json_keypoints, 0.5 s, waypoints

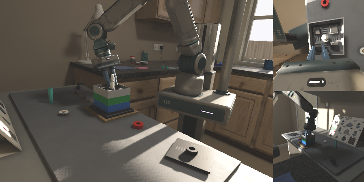R 410 -231 123, -7 35 -94, 96 -23 -16, 21. Camera 965 258 295, -81 -53 -26, -56 83 7
{"arm": {"points": [418.6, -272.2, 235.2, 390.7, -226.1, 126.0, 429.9, -235.5, 119.7]}}

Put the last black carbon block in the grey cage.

{"arm": {"points": [402.2, -246.9, 235.2, 392.4, -223.1, 117.0, 422.5, -230.3, 117.1]}}
